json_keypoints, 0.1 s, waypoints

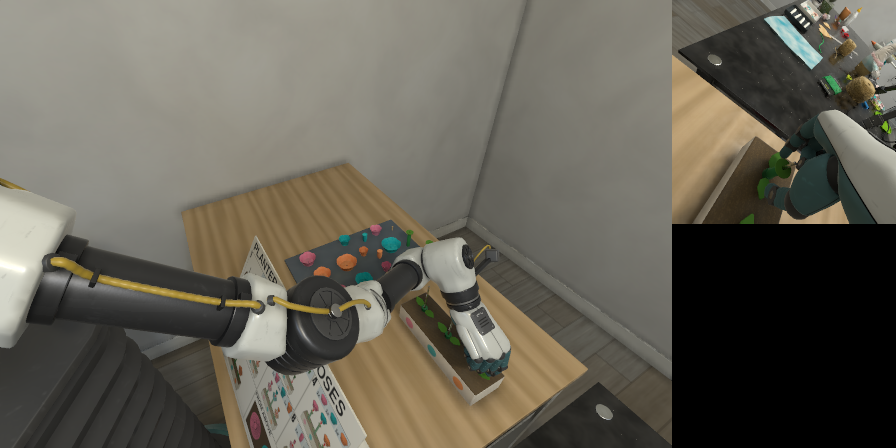R 188 -729 83, -3 -1 -100, -84 -54 3, 20, tips 15 23 124, 15 72 125, 7 44 70, -10 40 64, -22 40 57. Base. Camera -135 -491 697, 77 6 -63, 4 -100 -5
{"arm": {"points": [191.5, -727.6, 203.3, 204.6, -718.3, 82.7, 170.9, -739.7, 84.0], "thumb": [15.5, 23.0, 124.4], "index": [15.0, 71.7, 125.4], "middle": [6.7, 44.0, 70.2], "ring": [-9.7, 39.7, 63.5], "little": [-21.9, 40.3, 56.7]}, "base": [0.0, 0.0, 0.000]}

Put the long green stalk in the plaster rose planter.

{"arm": {"points": [191.6, -727.7, 203.3, 205.0, -718.2, 82.7, 170.8, -740.0, 84.0], "thumb": [15.6, 23.0, 124.4], "index": [14.8, 72.3, 125.2], "middle": [6.7, 44.0, 71.1], "ring": [-9.7, 39.8, 64.7], "little": [-21.8, 40.3, 57.6]}, "base": [0.6, 0.3, 0.000]}
